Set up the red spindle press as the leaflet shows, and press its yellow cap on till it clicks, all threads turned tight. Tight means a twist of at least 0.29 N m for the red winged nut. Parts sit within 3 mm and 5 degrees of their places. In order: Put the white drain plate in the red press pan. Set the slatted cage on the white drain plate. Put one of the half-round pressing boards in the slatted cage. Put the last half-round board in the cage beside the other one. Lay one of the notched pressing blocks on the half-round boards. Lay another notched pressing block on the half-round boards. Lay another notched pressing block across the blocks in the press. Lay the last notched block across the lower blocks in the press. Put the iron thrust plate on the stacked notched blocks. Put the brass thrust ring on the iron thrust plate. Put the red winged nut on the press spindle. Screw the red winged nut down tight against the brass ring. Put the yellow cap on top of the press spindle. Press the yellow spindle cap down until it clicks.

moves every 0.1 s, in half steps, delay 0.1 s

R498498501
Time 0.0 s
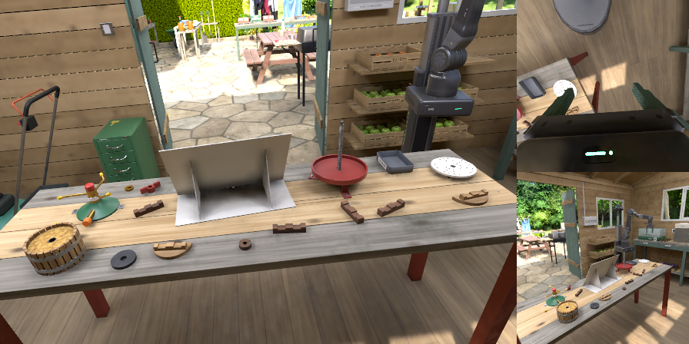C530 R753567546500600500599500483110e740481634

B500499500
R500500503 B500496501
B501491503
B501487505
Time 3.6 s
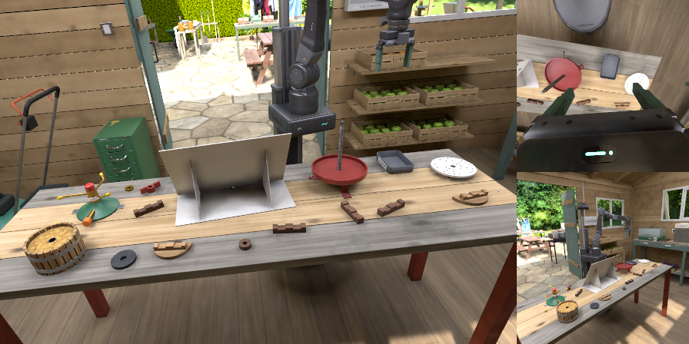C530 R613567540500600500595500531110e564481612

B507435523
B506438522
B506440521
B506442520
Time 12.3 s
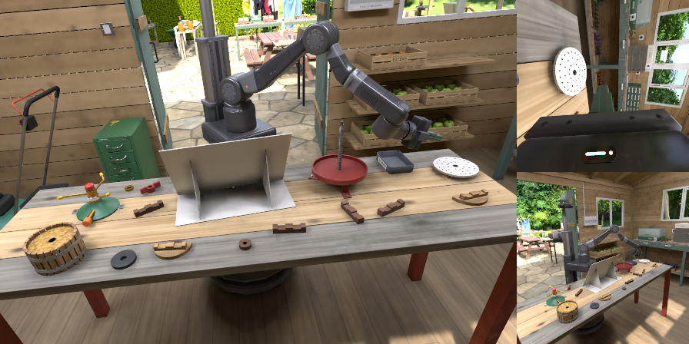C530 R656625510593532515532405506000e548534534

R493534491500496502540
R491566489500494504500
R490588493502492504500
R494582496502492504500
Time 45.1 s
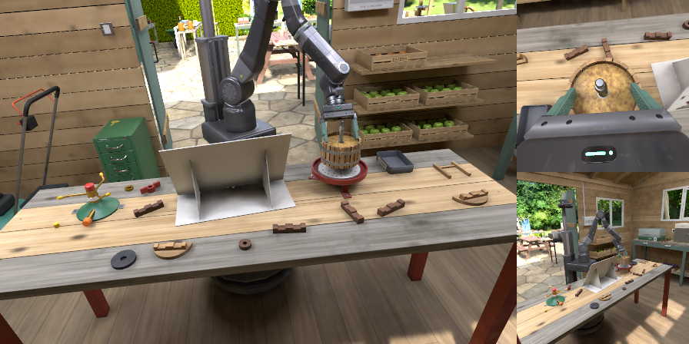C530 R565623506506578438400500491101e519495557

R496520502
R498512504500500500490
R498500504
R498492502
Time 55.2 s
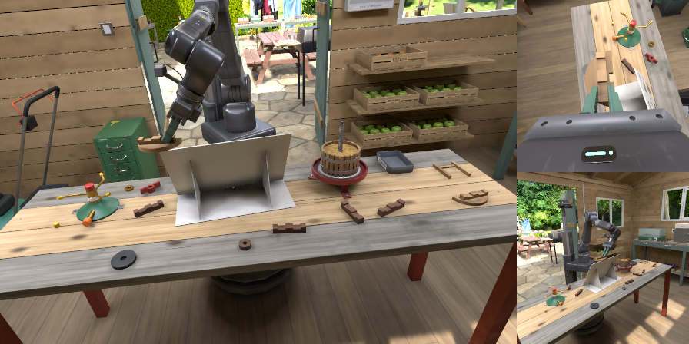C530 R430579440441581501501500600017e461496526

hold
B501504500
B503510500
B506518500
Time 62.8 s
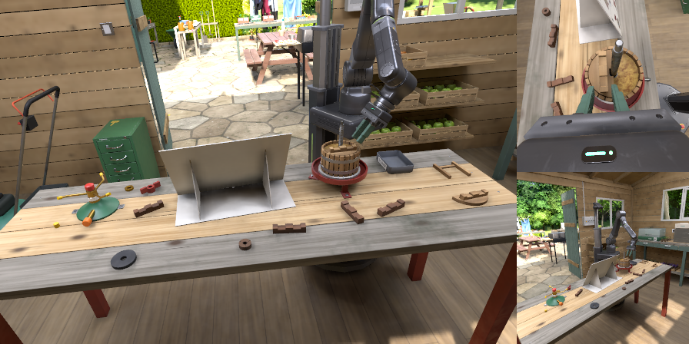C530 R579616501441580489485502599031e605492563

R542486473489448511500
R544490471487446511500
R547492470489444507500
R551494470492444505500
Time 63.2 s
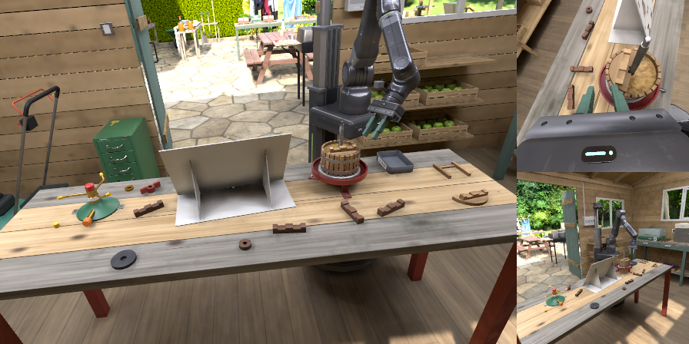C530 R588613495446574459447508585031e610489568

R552498472494446505500
R555502470494446504500
R557504470498444502500
R558506473500444502500
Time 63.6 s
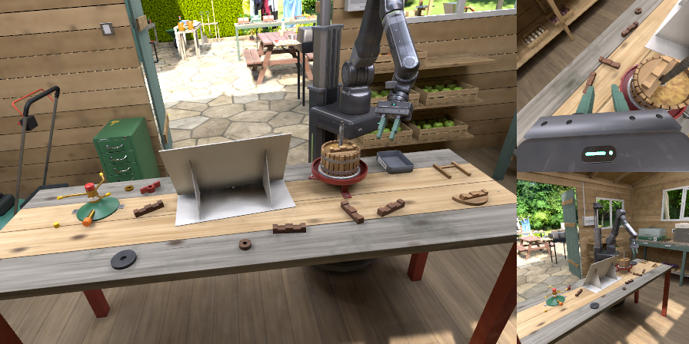C530 R600613487466570437417509555031e612489569

R558508473500444502500
R560512473502444502500
R560514473502446504500
R558516475502448504500
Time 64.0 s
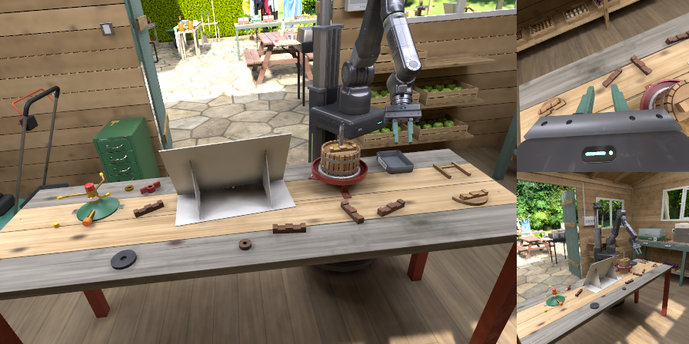C530 R612615482490570429402507520031e612490566

R545514486502460502500e488512477
R527504490498476500500e477508484
R517498489496482500500
R517502491498484500500
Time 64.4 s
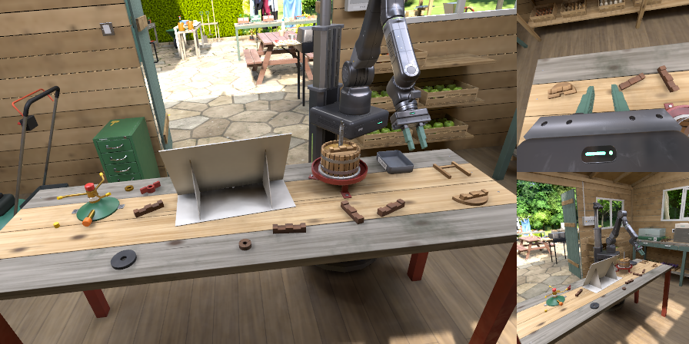C530 R622618477510571430401504490031e610492562

R519504493498484500500
R519504493498482500500
R527508490496474500500
R543514483494460502500
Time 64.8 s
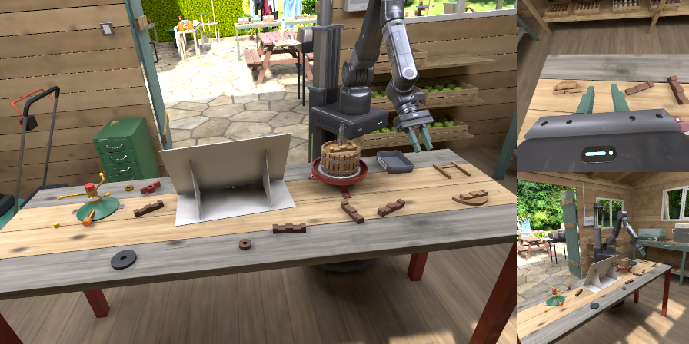C530 R626620475521569431404504474031e610495557

R554520478492448501500
R556522480492444501500
R554522482494444502500
R551522484496446504500
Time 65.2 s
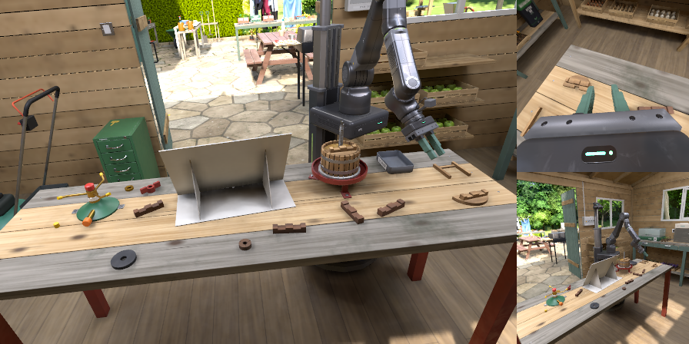C530 R638624470546566441421500439031e610502547

R549524486498446504500
R545526490500444504500
R543528489500444506500
R541530491499446510500
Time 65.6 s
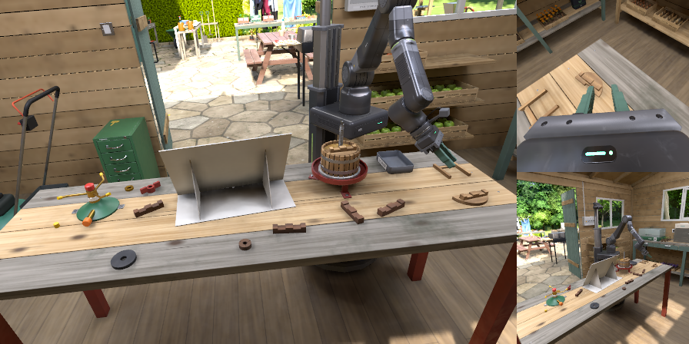C530 R648631467564568464454497411031e613512537

R539532493501446512500
R537532493503448512500
R531534492503450514500
R525534494503454516500
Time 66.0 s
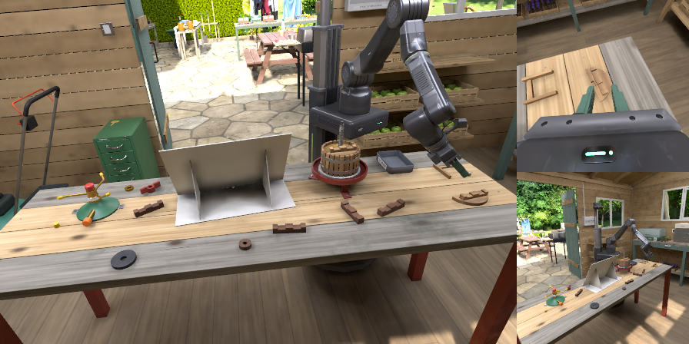C530 R657638464567574493493496400031e620523528

R518530497503460516500
R514524499503468512500
R510516501501480508500
hold
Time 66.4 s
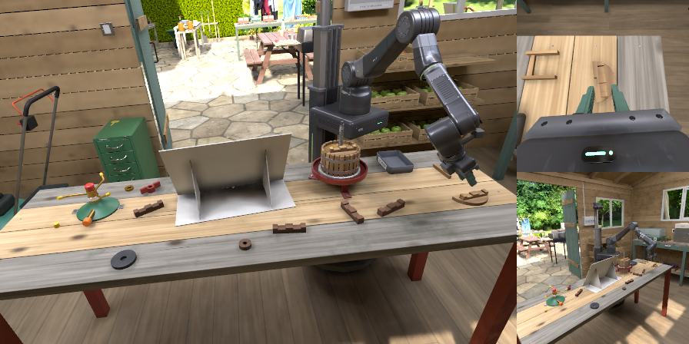C530 R660645463558581513522499402031e626532524

hold
hold
hold
R508520503500502502500
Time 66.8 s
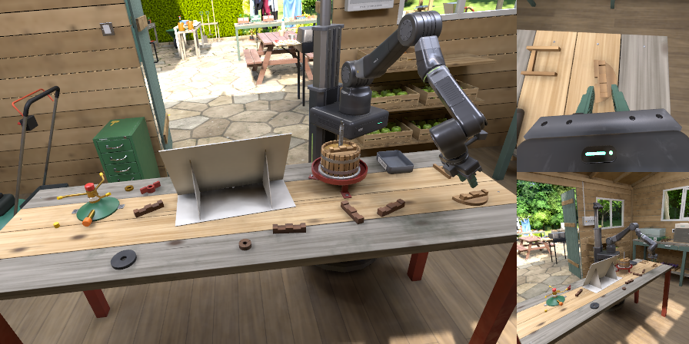C530 R661645463557581513524499403031e626532524

R514540505
R514544505500502500500
R508538505500502500500
R504534504
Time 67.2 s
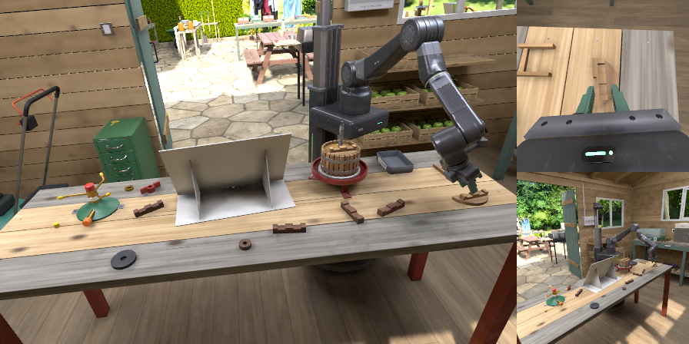C530 R663653464557581513522500402031e628538521

R502528502
R500518502
R500510504
hold
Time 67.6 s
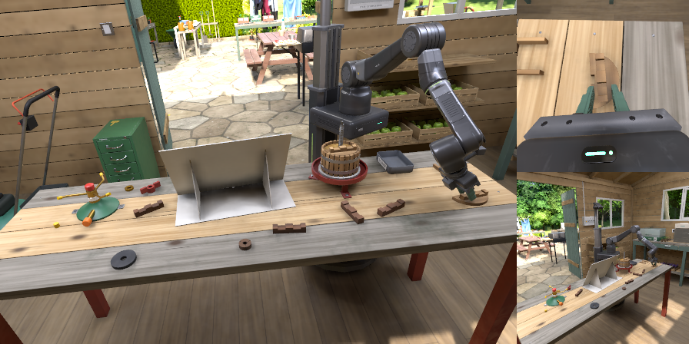C530 R663659464556582513522500402031e628541520

hold
R500498502500500500469
hold
hold
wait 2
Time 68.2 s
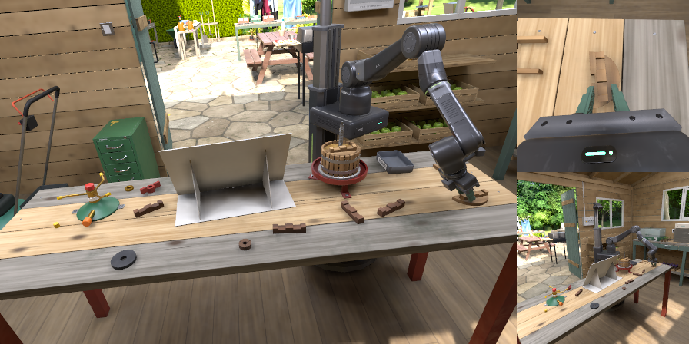C530 R663659464556582513522500402025e628541519

hold
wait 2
R502480502
R504462504500504498500
R513452519499520490500
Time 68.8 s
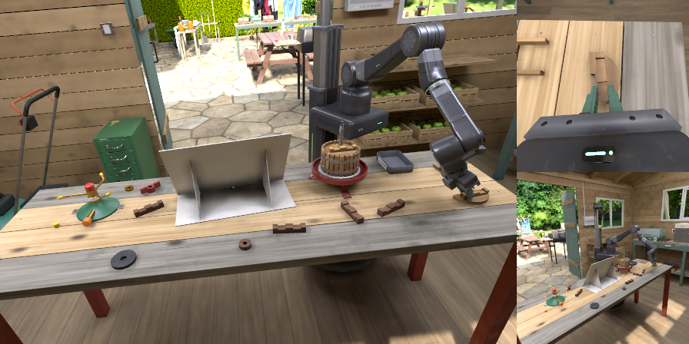C530 R663655464557581512521500402017e628538521

R521452534497540482500
R519452542497550482500
R510454545501554484500
R502456546503554488500
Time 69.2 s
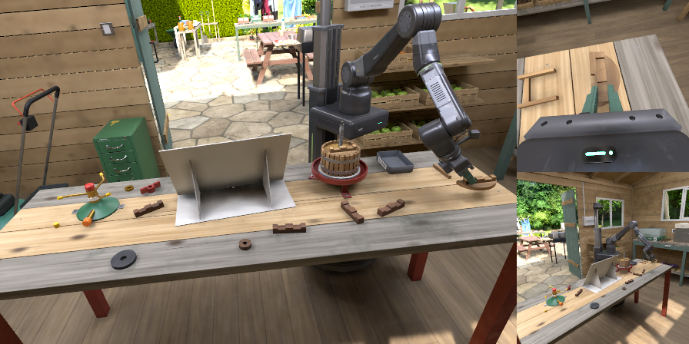C530 R667645472567573489485499401017e625522530

R494458546503554492500
R486462545504556494500
R480464547504556496500
R472466550506554500500
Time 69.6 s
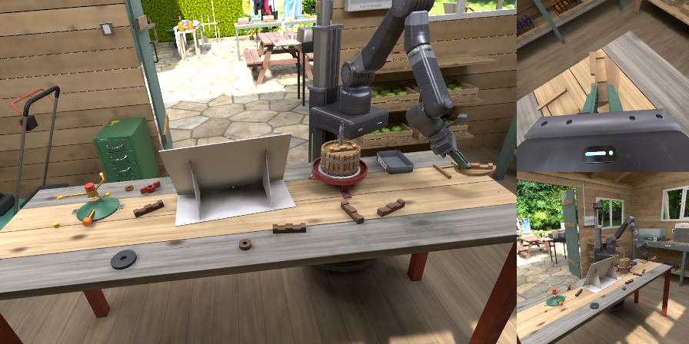C530 R665638481561571466449502414017e624512539

R466468549508554503500
R462470549510554505500
R456472551510554505500
R452472552510554505500
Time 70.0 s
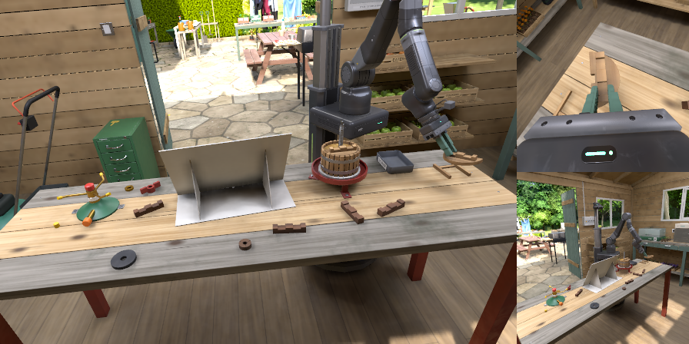C530 R656630493538576447415505447017e623497556

R446474552510554505500
R444474550506556504500
R442474547502556504500
R440476545498554504500
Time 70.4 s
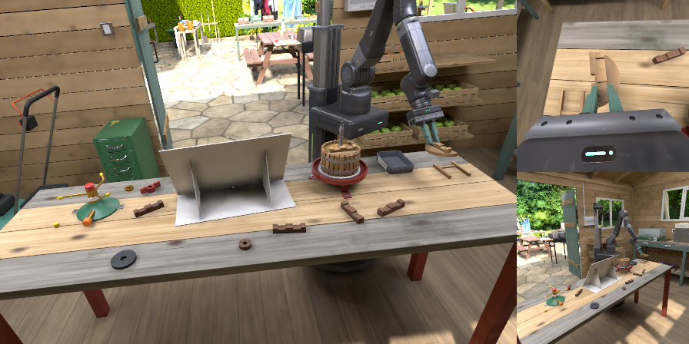C530 R643625504511579440401504488017e623489570

R438478541496556504500
R437480539498556504500
R439482537500556504500
R439484535500556504500
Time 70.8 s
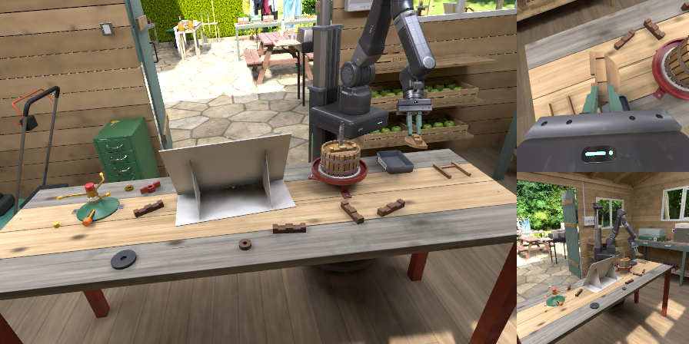C530 R629620513482578440405502530017e623486578

R441486533502556504500
R445486532506556502500
R447488530508556501500
R450490528508554501500
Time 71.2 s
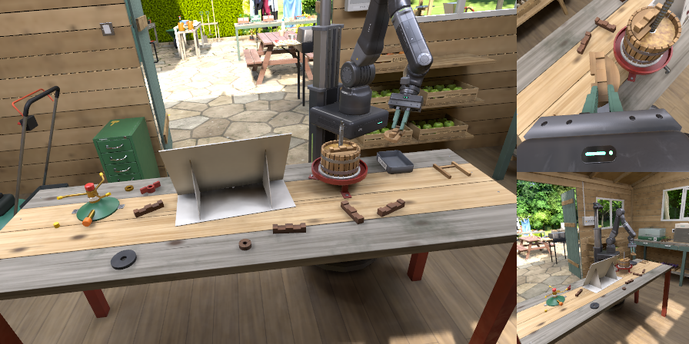C530 R618618520460579454423499564017e621485580

R448490528508554501500
R431488531508552499500
R411486533504548498500
R389486527500544498500
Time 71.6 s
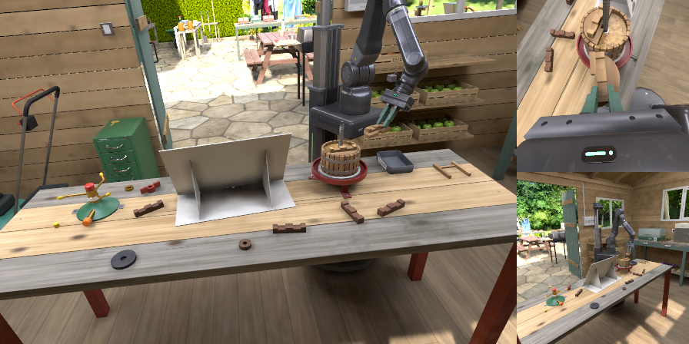C530 R601615527446582480458494591017e614484580

R380488514496542500500
R386492491494538502500
R402498470494530502500
R427502458494520502500
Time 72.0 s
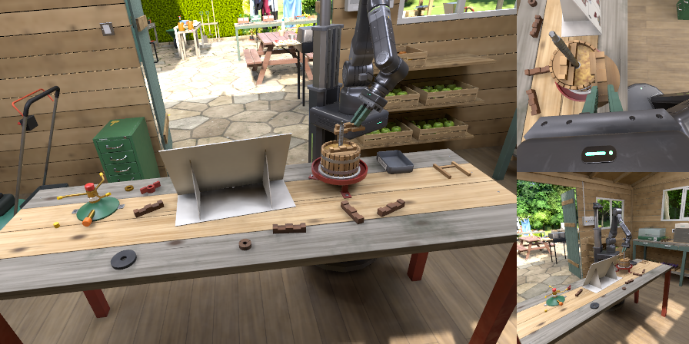C530 R579614527443582493484497599017e606484580

R451504456496512504500
R478502472498506504500
R495500492
hold
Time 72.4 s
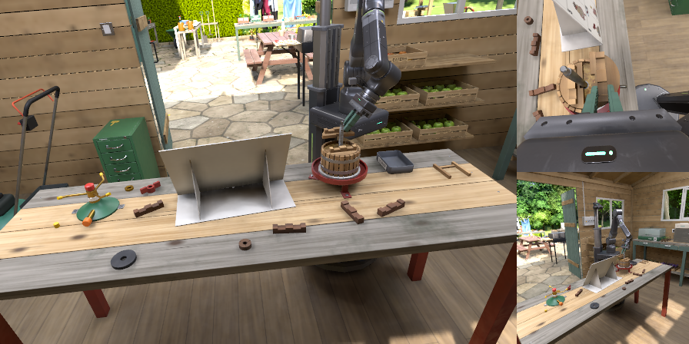C530 R570614520442581496492499600017e601487572

R502498502
R502500498
R503512482510500499500
R506524470520500500500
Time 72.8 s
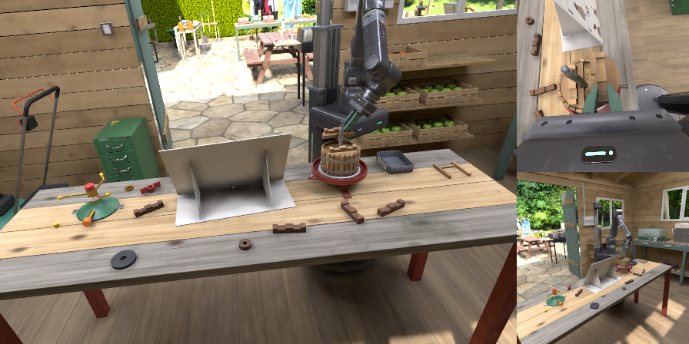C530 R570615518442581498492496600017e600488570

R504528470520500502500
R504524480514500501500
R503518492
R502514500
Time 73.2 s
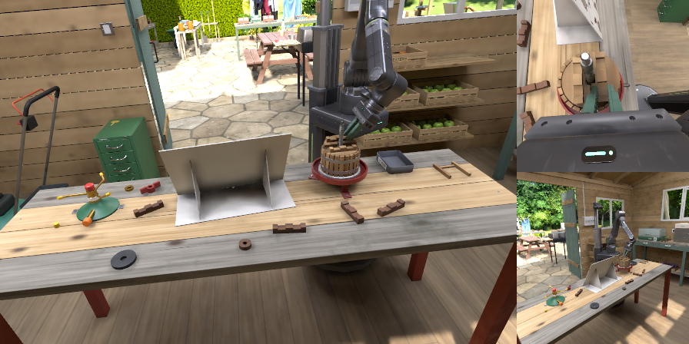C530 R571621513442581508493485599017e600493560

R502510500
R500506496496500500500
R500506498486500499500
R502508502478498498500
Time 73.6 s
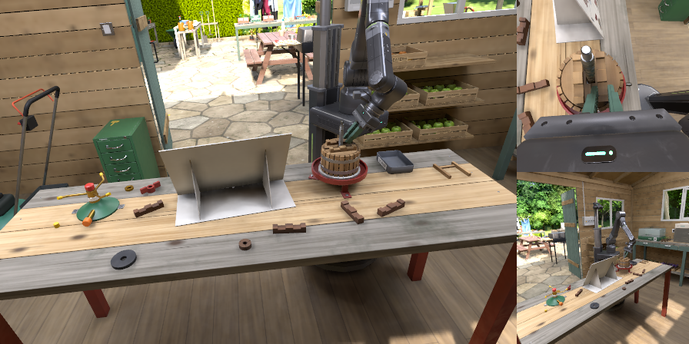C530 R571624513442581504493490599017e600495558

R502508504480498498500
R502506504488500499514
R500502504494502500500
hold
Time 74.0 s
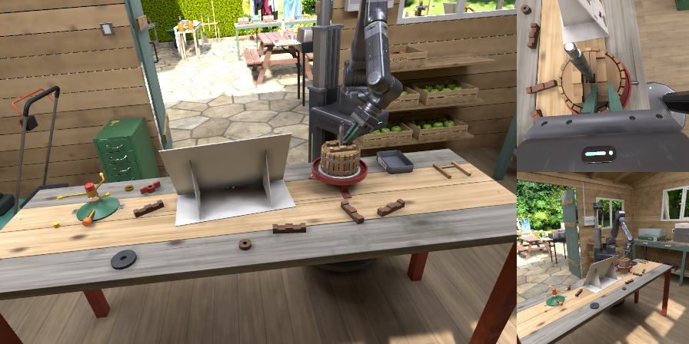C530 R571625513443582496492500600017e600494560

hold
hold
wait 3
R502500502
R504496502
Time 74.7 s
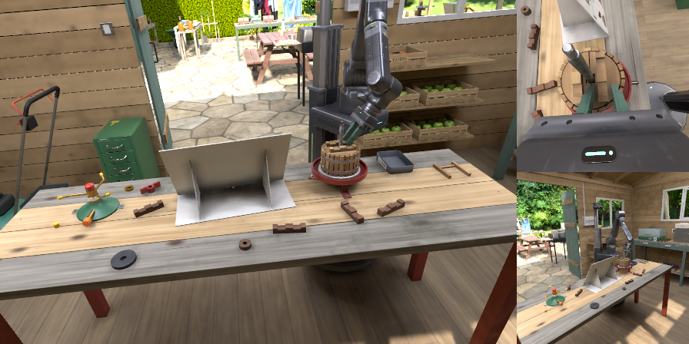C530 R571625513443582496493500600031e600494560

R510484503
R518470503
R528456502500498500500
R539450493500496500500
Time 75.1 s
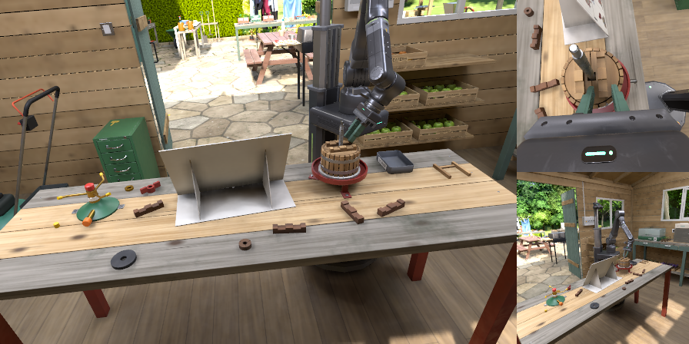C530 R574619513443582495492500600031e602491565

R552460458500490500500
R563480421500484500504
R564506403500482500500
R560528403498480500500
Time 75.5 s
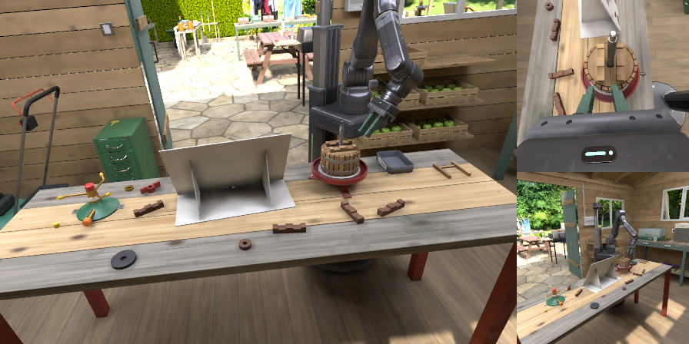C530 R587615499444582490482500598031e608492561

R556544404498480500500
R554554408500480500500
R549564412500480500500
R545570419498480500500
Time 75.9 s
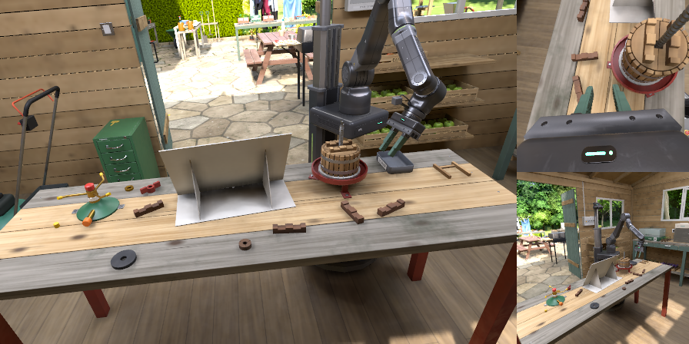C530 R599627477446582482467500595035e614505545

R540574431498480500500
R533574442498482500500
R523564458498486500500
R516552473498488500500
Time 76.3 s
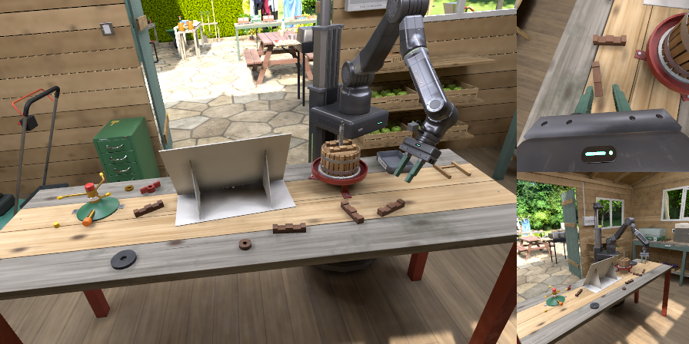C530 R606643464448582474456500590035e618518532

R509528487
hold
hold
hold
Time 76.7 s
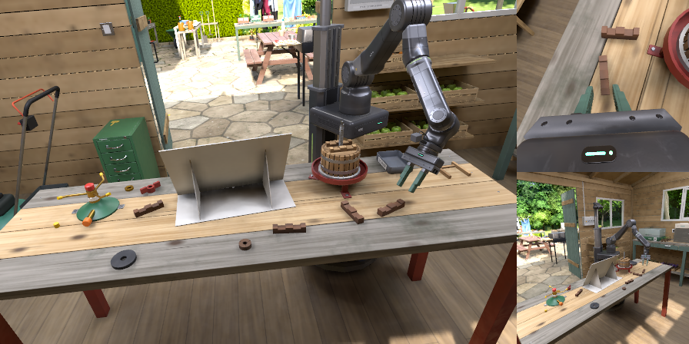C530 R608646462449582472453501588035e619521530

hold
hold
hold
R498498502
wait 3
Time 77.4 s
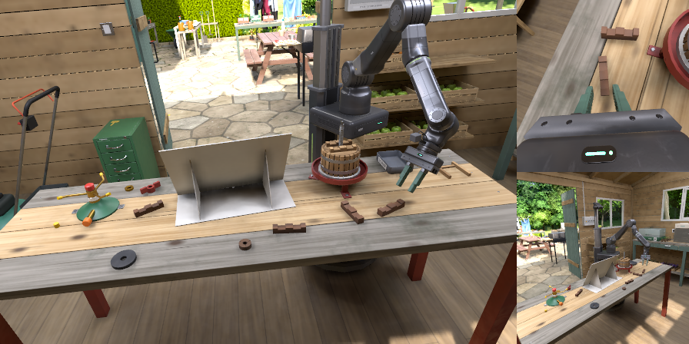C530 R607646462449582472453501588035e619521530

R488520499500502500500
R478540494
R479546492
R486540495500500500500
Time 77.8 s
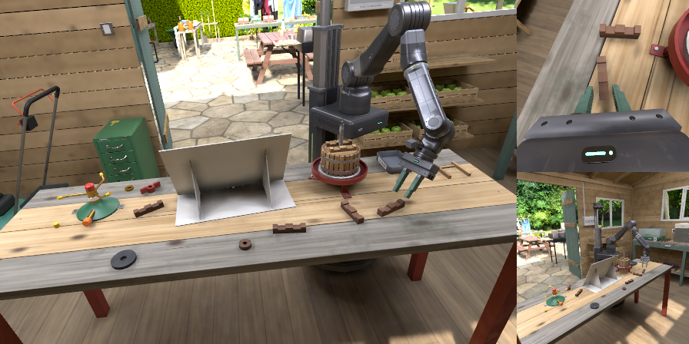C530 R604653461449582473454500589035e617527526

R494534502
R498528502
R500516502500500500500
R502510502
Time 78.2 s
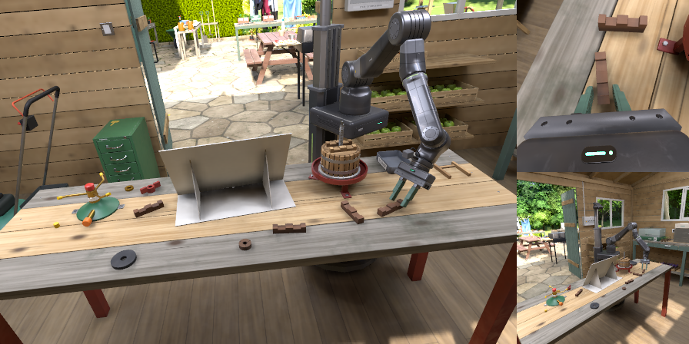C530 R603660460449582473454500589035e617531523

hold
hold
R500496502500500500465
hold
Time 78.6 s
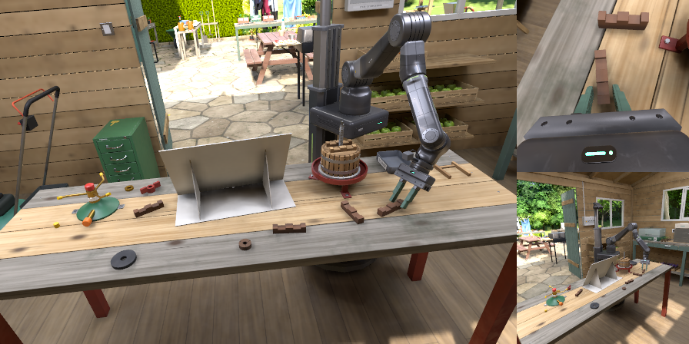C530 R603661460449582473454500589035e617532522

hold
hold
hold
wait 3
R500480504
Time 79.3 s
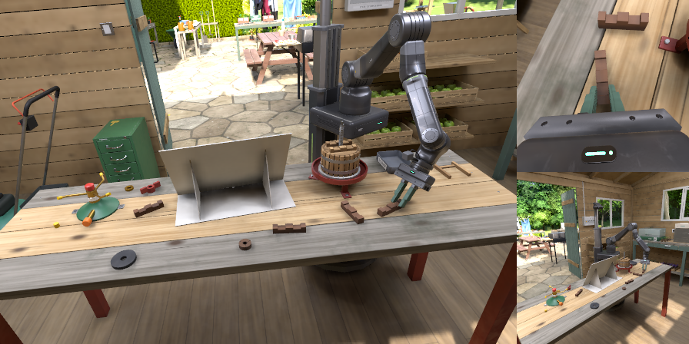C530 R603661460449582474454500589021e617532522

R496460500496498502500
R474440480483486509500
R449424460471474516500
R431412460467466515500
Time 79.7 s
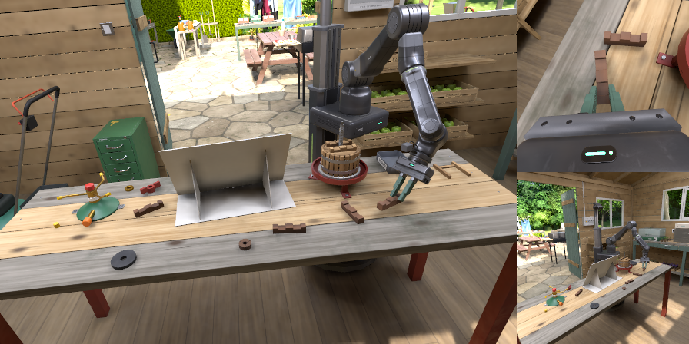C530 R598651457448577463447505585021e616526526

R424406470469462516500
R419406487475464512500
R419408504483466509500
R420410520491468509500
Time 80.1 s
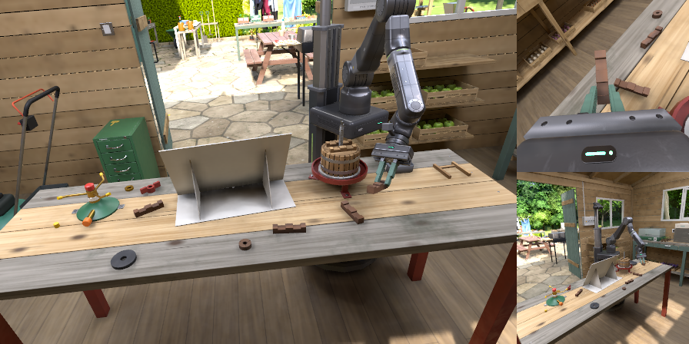C530 R579628452458561433423516562021e605510538

R421414532497470508500
R422420544501474508500
R421426556503476508500
R426432568505478510500
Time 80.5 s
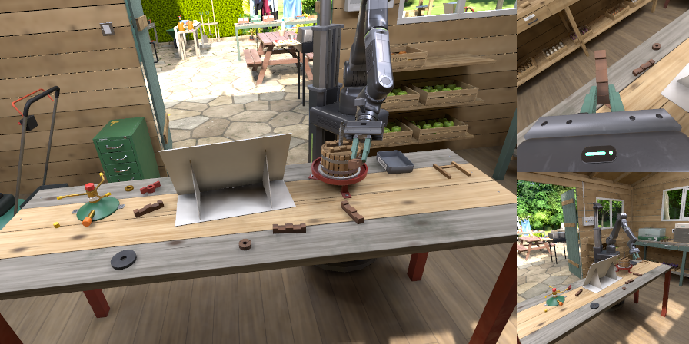C530 R564613459468559425412511546021e597500550

R431440581507480511500
R438448591509480511500
R446460602509478509500
R463480613511478507500
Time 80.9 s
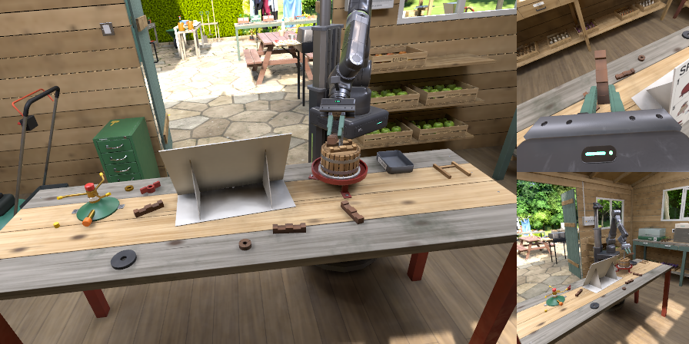C530 R547599480478562425404501529021e589488574

R485500617516476505500
R513526611522470502500
R534548601528466496500
R544556582531468494500
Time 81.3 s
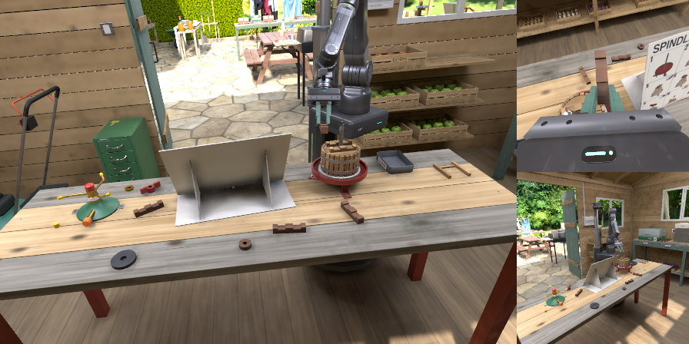C530 R548604505493573432400497507021e588484586

R545556560529470494500
R542550531518482495500
R531542511508494499500
R520532502
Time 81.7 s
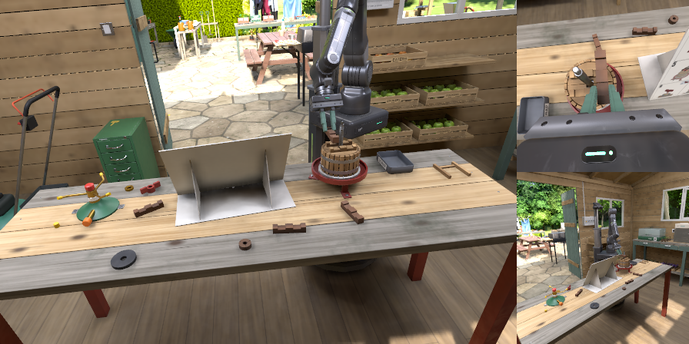C530 R557615513505582443400500492021e587485582

R512522501
R506510500
hold
hold
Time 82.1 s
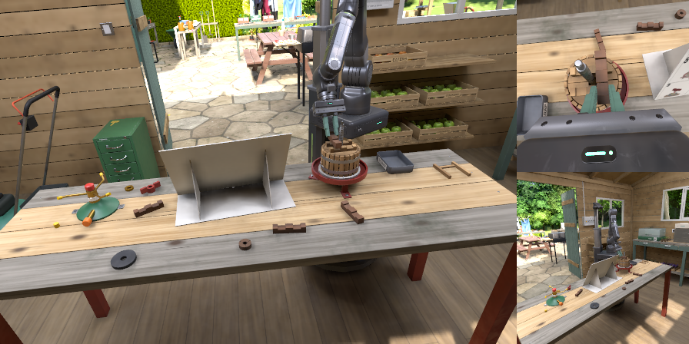C530 R558618513505582443400500492021e586486579

hold
hold
hold
R502500500
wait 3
R504502502
R504506502
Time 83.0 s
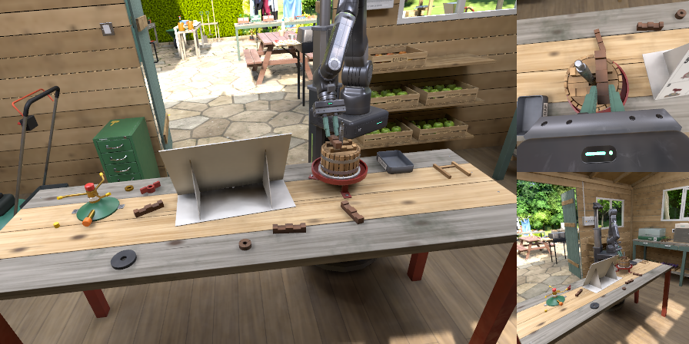C530 R558618513505582443400500492021e585487579

R502508500
R502508500
R502508502500502500500
R502508502500502500514
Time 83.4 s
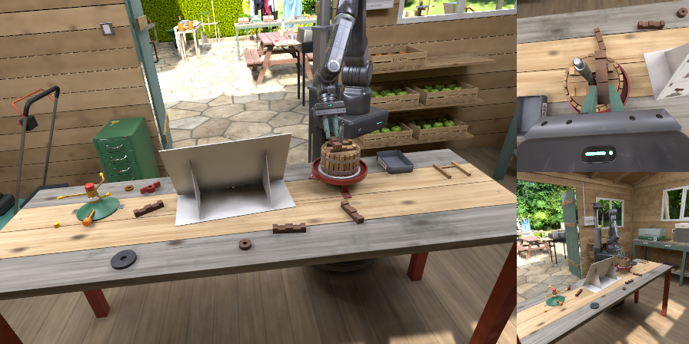C530 R558620513505582443400500492021e584487578

hold
R500502500
hold
hold
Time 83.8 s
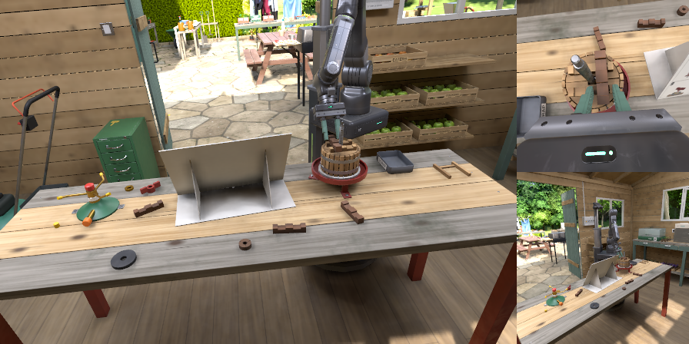C530 R558621513504582443400500493035e584488577

R502498502
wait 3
R501484510
R500468520
R502454528
